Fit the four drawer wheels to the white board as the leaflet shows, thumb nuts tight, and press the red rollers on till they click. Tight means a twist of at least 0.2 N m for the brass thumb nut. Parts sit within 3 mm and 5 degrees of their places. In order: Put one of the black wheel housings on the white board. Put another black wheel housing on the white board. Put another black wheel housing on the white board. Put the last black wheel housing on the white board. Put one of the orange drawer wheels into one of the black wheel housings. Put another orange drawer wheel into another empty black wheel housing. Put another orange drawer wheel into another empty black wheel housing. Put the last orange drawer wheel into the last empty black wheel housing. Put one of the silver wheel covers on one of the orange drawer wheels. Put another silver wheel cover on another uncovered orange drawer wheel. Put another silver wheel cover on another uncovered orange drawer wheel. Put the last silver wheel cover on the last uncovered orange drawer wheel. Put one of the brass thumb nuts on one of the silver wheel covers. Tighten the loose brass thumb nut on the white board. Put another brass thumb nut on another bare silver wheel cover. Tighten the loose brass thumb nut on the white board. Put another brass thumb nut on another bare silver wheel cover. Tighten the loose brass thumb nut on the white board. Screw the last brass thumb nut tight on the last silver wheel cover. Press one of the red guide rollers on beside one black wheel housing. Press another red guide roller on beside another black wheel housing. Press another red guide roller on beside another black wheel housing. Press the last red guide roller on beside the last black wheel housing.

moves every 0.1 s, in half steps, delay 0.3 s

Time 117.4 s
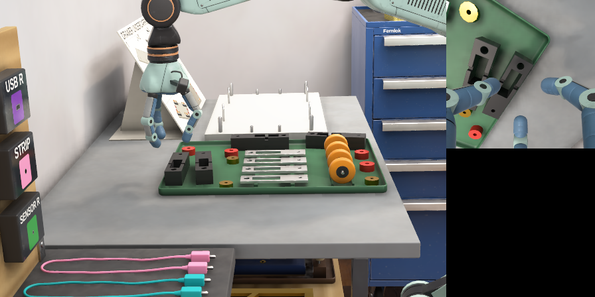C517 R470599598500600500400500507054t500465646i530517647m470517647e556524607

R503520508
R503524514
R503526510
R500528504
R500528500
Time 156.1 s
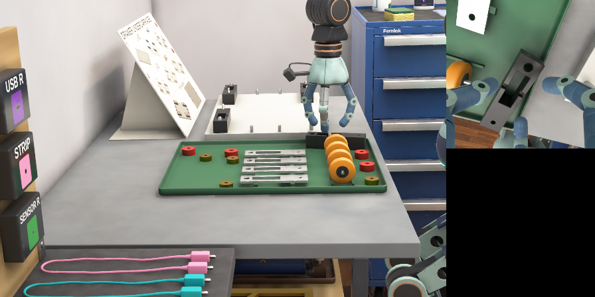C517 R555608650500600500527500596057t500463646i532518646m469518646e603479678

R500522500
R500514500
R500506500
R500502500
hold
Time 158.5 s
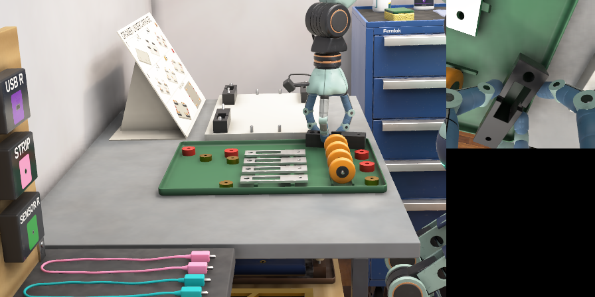C517 R555613650500600500527500596041t500469646i523514646m477515646e599481677

R487448550502428500500
R484452560502412500500i499495499m501494499
R483458566502402500500
R483470568502398500500
R485484568502398500500
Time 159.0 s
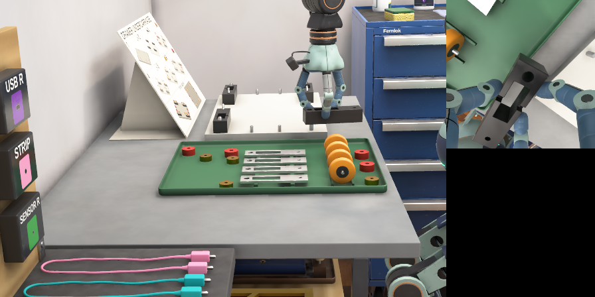C517 R553601659500600500483500599041t500468647i523514645m477514645e608476682

R485496566502400500500
R484498562502404500500i495497498m505497498
R487500550502422500500
R490502539502440500500
R494508523502464500500
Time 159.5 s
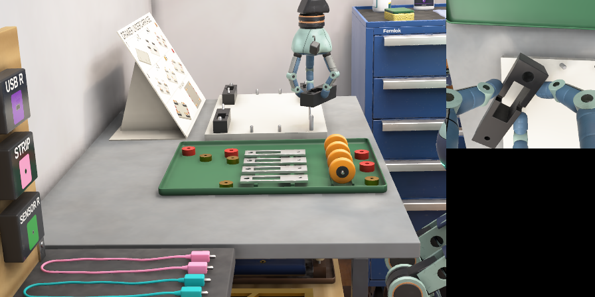C517 R549595677500600500411500545042t500468647i523514645m476514646e612474688

R497514510502484500500
hold
R500504500i497495499
R500500500500500502500
hold
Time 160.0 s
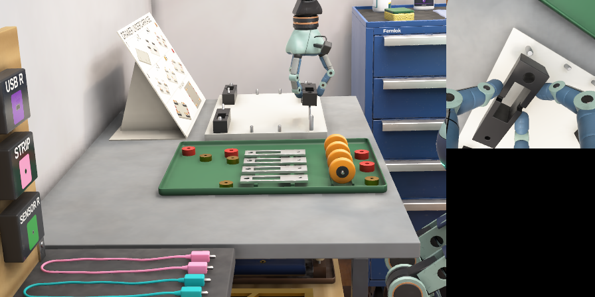C517 R547597684500600500400500508040t500469647i521515645m478515645e610475690

hold
R500500498
R501500494500500498500
R501502490i498494499m503495499
R501502490502498498500
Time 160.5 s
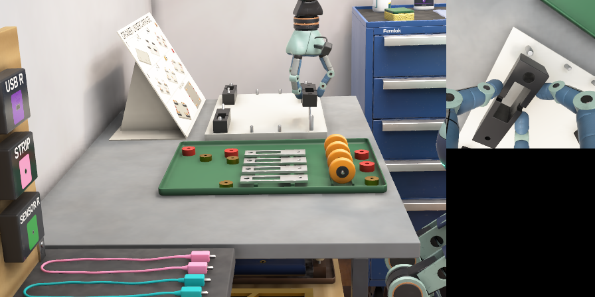C517 R547597684499600500400499508040t500469647i522515645m478515645e610475690

R501502490i497496499m504496499
R501502488
R501504490500500498500
R501508494
R500510498
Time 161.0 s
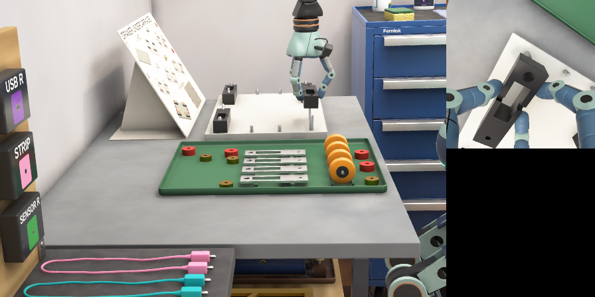C517 R547598681501600501400501507040t500469647i522514645m478515645e609475689

R500512500
R500512500
R500510500
R500510500
R500512500
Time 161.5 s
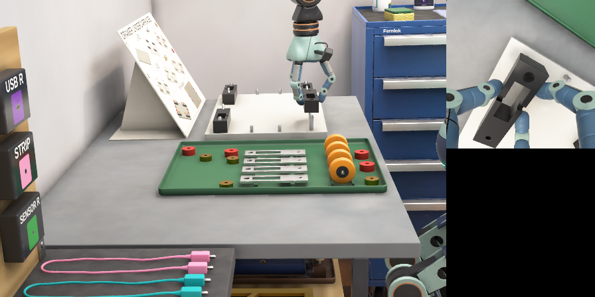C517 R547600680502600501400502507040t500469647i522514645m478515645e607476688

R500512500
R500510500
R500510500
R500512500
R500512500
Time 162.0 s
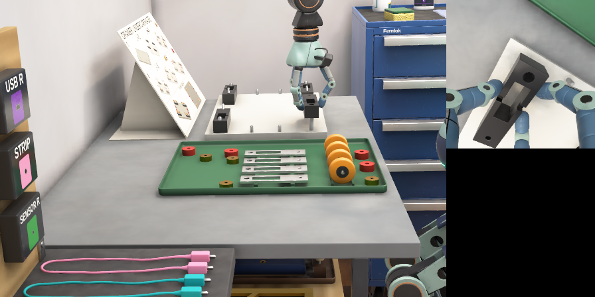C517 R547603680502600501400502507040t500469647i522515645m478515645e605477688

R500510500
R500510500
R500512500
R500512500
R500510500t500507498i496496498m503495498
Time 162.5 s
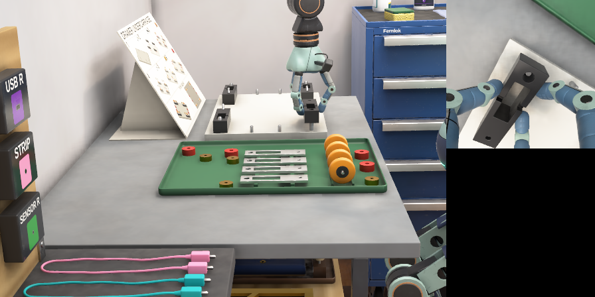C517 R547606680502600501400502507040t500469647i522515645m478515645e603478688

R500510500
R500512500
R500512500
R500508500
R500504500
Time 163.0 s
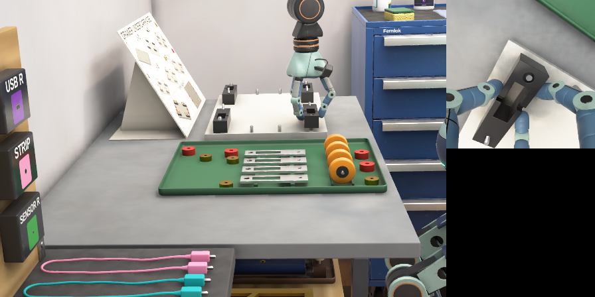C517 R547610680502600501400502507040t500469647i521515645m478514645e601479688

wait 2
Rt500504499i498497499m501497499
Rt500501500i500499500m500499500
Rt500498500i502501500m499501500
Rt500496500i503502500m497502500
Rt500496500i504502500m496502500
Rt500497500
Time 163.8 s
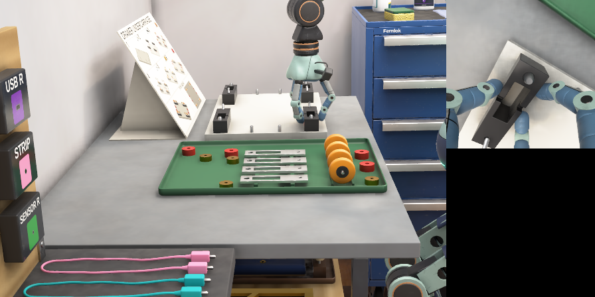C517 R547611680502600501400502507041t500468647i522515645m478515645e600480688

Rt500499500i505502501m495502501
Ri505501501m495501501
R500494500
R500480500i503500501m497500501
R501462494500496500500
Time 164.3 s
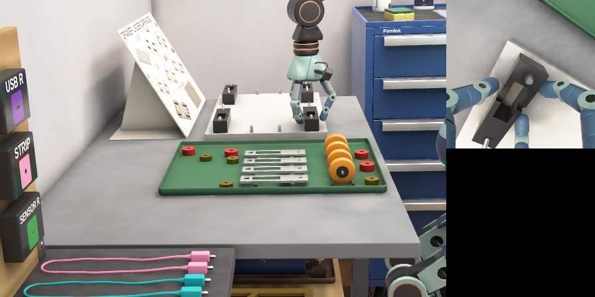C517 R547611680502600501400502507051t500464647i527518646m473517646e600480688

R504446477500484500500
R507444453500468500500t500506500i496497500m504497500
R510464423500448500500
R513484398500430500500t500506500i495497500m505497500
R515494378500416500500t500506500i495497500m505498500
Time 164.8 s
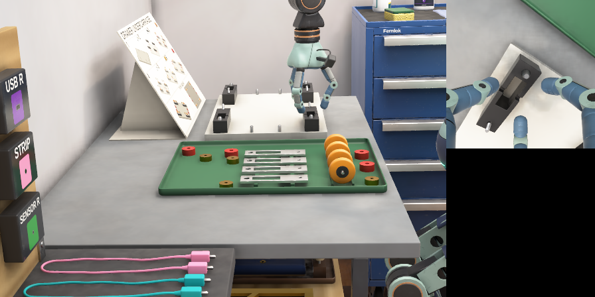C517 R548602677501600501400501498055t500464647i530518647m469518647e605477688

R519500371498412500500t500502499i498499499m502499499
R518500369498412500500t500505498i494496498m507497498
R518500369498414500500t500502500i498499500m502499500
R516502370498416498500t500505499i495497499m505497499
R516502382498424498500t500506498i492496497m507496497
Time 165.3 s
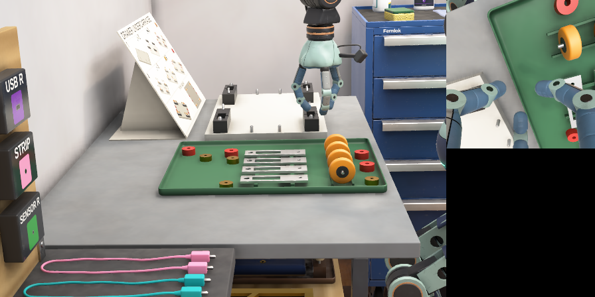C517 R552598647500600502426501433040t500472646i524514646m476514646e607476680

R514500404498438500500t500499501i501501501m499500501
R509506435498458500500
R504522463498476498500t500496502
R501528486498490498500
R500516496498498500500m499501500
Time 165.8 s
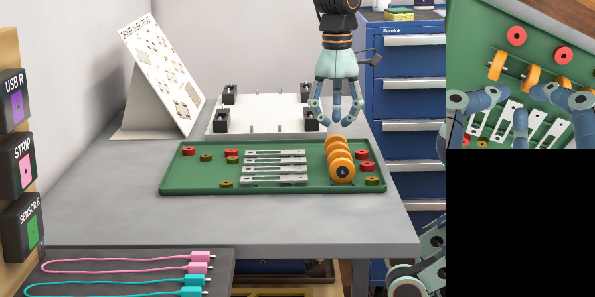C517 R556598616500600501486501401029t500477646i519511645m481511645e603481666

hold
hold
R500504500
R500510500
R500516500
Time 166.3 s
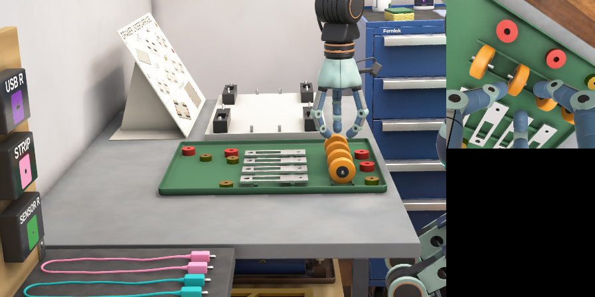C517 R556602613500600500493500400035t500474647i522513647m478513647e600484662

R500520502
R500520502
R500520500
R500520500
R500518500
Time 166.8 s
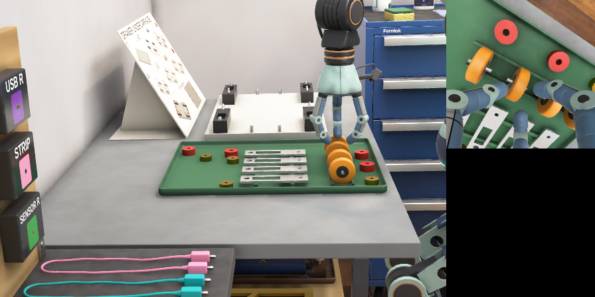C517 R556606613500600500493500400036t500474647i522513647m478513647e599485661

R498512500
R498506500
R500502500
Rt500505500i495497500m504497500
hold
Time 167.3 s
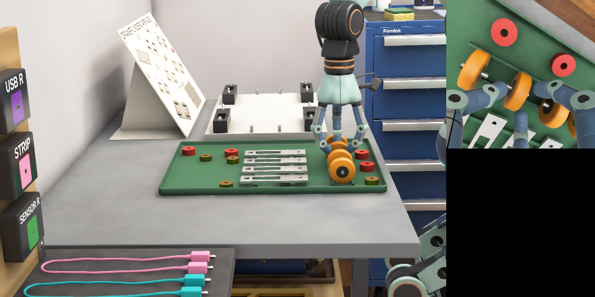C517 R556610613500600500493500400036t500474647i522513647m478513647e597487660

Rt500505500i495497500m504497500
Rt500505500i495497500m505498500
Rt500505500m505498500
Rt500503498i496497498m504498498
Rt500506497i492495495m506495496
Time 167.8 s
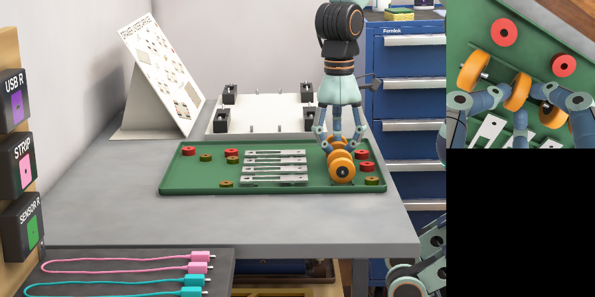C517 R556611613500600500493500400026t500479647i518510647m481510647e597487660

hold
Rt500508497i493495497m505495498
Ri497495498
Ri495495498m505496498
Rt500507497
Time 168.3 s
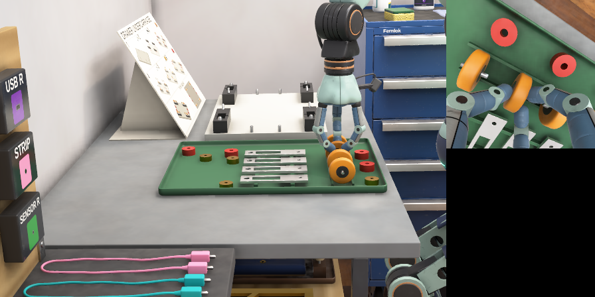C517 R556611613500600500493500400018t500481646i512509645m486509645e597487660

hold
R500498500
R500490500
R500478500
R500464500
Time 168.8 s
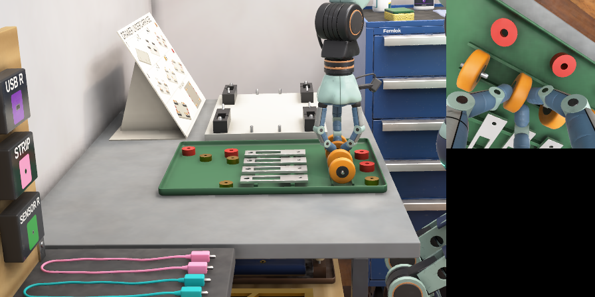C517 R556611613500600500493500400016t500481647i511509645m488509645e597487660

R500452504
R500448518500504500500
R500450536500510500500
R499452566500516500500i497494497m503495498
R498456595500524500500
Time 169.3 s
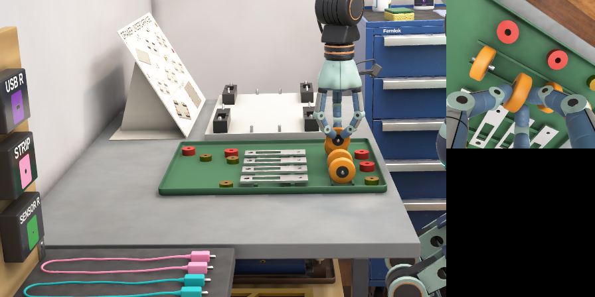C517 R556602614500600500492500400016t500481647i511509645m488509645e600484662

R498470617500530500500
R499486627500534500500i496496497m504496497
R497496629502538500500
R497500629502540498500
R498500631502542498500
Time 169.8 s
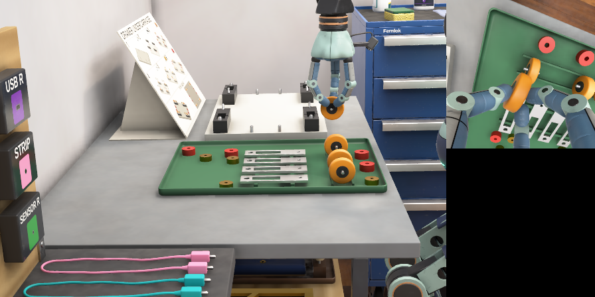C517 R556591637499600499472499404016t500481647i511508645m488509645e610475677

R496500633502542500500i497495498m502496498
R498500633502544500500
R498502633502546500500
R498502631502546500500
R498502633502546500500
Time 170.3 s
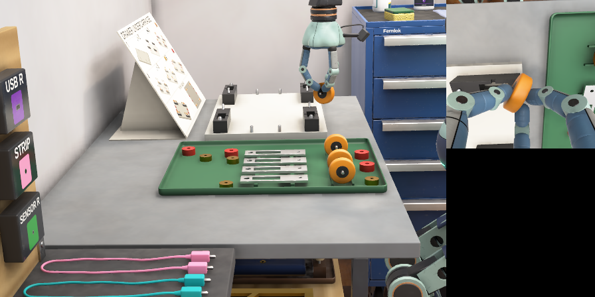C517 R555591673500600499438499422015t500481647i510509644m489509644e619471688

R496500633502544500500
R496500633504544500500
R498502633504542500500
R498502633502542500500
R498502633502540500500
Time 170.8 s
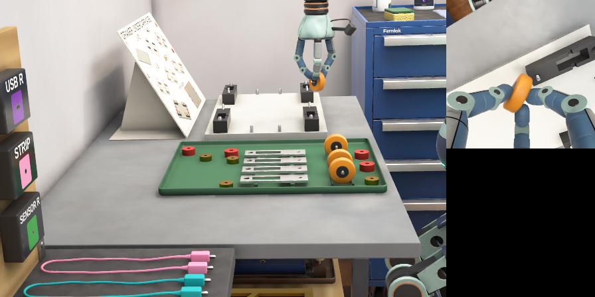C517 R555591708500600498411499454015t500481647i510509644m489509644e620471693

R498502633502538500500
R497502629502534500500
R497500623502530500500
R497502603502526500500
R498506577502518500500
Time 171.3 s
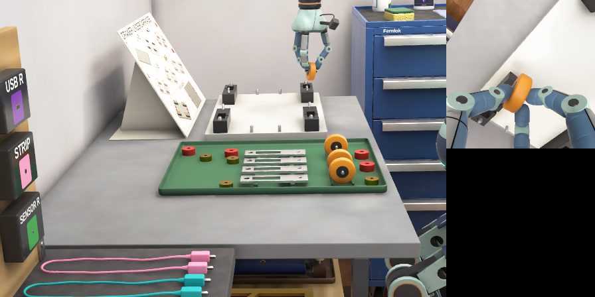C517 R555591743499600499401499490015t500481647i510509644m489509644e612475702

R499520546502510500500i498494498m501496499
R498530520
R499524506502502500500
Ri497496498m503496498
hold
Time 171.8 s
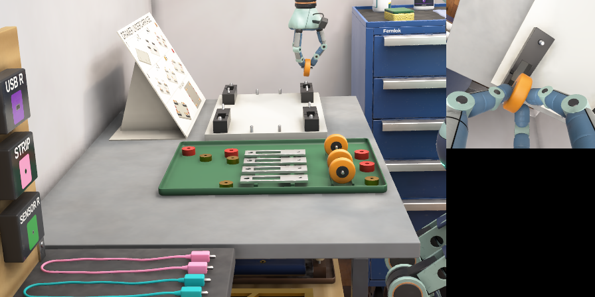C517 R554594764500600499400500507015t500481647i510508644m489509644e606481713

hold
R500502498500500498500
R498508498499500494500
R496510498499500492500
R496510496499500494500
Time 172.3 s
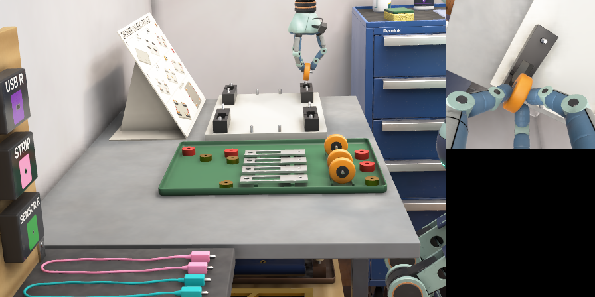C517 R554596764500600500400500508015t500481647i510509644m489509644e604482715

R498510496499500494500
R498512498499500494500
R498512498
R500510500
R502510500
